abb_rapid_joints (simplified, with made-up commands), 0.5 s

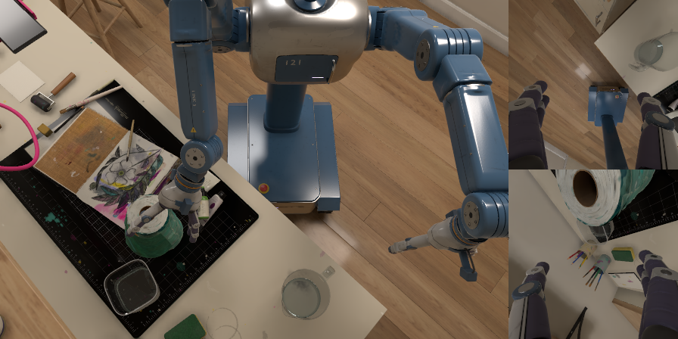R joints 159 5 113 -78 -30 -42, 606 -350 1009, 52 -45 -73, -9 82 -57, 126, tips 0 -75 146, 12 74 147, -12 74 147. L joints 135 0 46 0 -87 90, 665 225 1083, 1 0 -100, 0 -100 0, 126, tips 0 75 145, 12 -74 147, -12 -74 147. Torso joints 637. Camera 831 -147 1896, -39 1 -92, 1 100 0
T_ROB_R: MoveAbsJ [159.0,5.1,113.3,-77.8,-29.9,-42.4], v10, fine, tool0;
T_ROB_R: g_MoveTo 126.1;
T_ROB_R: Set_thumb [0.0,-74.9,145.6];
T_ROB_R: Set_index [11.5,73.7,146.7];
T_ROB_R: Set_middle [-11.5,73.7,146.7];
T_ROB_L: MoveAbsJ [135.1,0.0,46.4,0.0,-87.0,90.0], v10, fine, tool0;
T_ROB_L: g_MoveTo 126.1;
T_ROB_L: Set_thumb [0.0,75.1,145.4];
T_ROB_L: Set_index [11.5,-74.1,146.5];
T_ROB_L: Set_middle [-11.5,-74.1,146.5];
Set_torso [637.3];

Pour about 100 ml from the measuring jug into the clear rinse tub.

T_ROB_R: MoveAbsJ [155.8,5.6,111.8,-79.2,-22.6,-28.8], v80, fine, tool0;
T_ROB_R: Set_index [11.5,73.6,146.8];
T_ROB_R: Set_middle [-11.5,73.6,146.8];
T_ROB_L: MoveAbsJ [135.1,0.0,46.4,0.0,-87.1,90.0], v10, fine, tool0;
